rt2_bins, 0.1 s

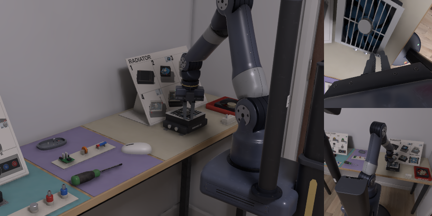R 413 -149 78, -1 1 -100, -81 -59 0, 16. Base. Camera -452 1210 692, 56 -76 -34, -80 -60 3

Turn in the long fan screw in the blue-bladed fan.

0 128 128 128 128 128 174 218 128 128 128
